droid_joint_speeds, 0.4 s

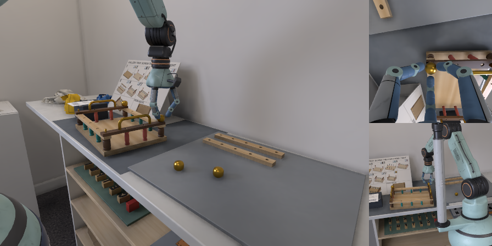R joints -20 29 97 -4 46 -121, 476 179 102, 1 0 -100, -80 60 0, 29, tips 0 -23 146, 19 11 146, -19 11 147. Torso joints 280. Base. Camera 33 -362 284, 69 66 -30, 70 -71 3

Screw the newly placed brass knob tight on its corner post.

[0.01, 0.04, 0.00, 0.02, -0.03, -1.84, 0.80, 0.000, 0.000, 0.000, 0.000, 0.000, 0.000, 0.000, 0.000, 0.000, 0.000, 0.000, 0.000, 0.000]
